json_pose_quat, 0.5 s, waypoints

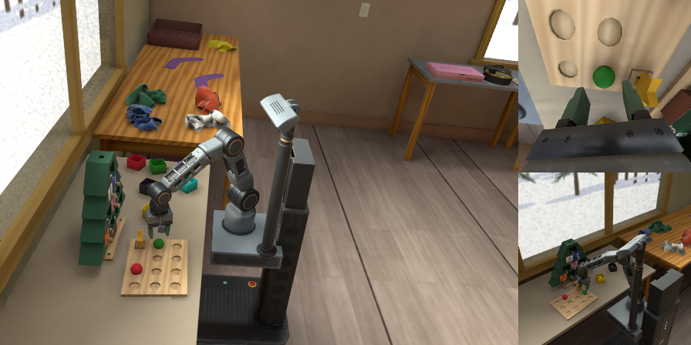R 396 243 86, 0 0 -100, 92 38 0, 53. Base. Camera 222 1678 1261, -11 -85 -51, -99 5 13
{"arm": {"position": [0.396, 0.243, 0.086], "rotation": [0.002, 0.555, 0.832, -0.002], "gripper": 0.053}, "base": [0.000, 0.000, 0.000]}

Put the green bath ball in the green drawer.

{"arm": {"position": [0.395, 0.243, 0.054], "rotation": [0.001, 0.555, 0.832, -0.001]}}
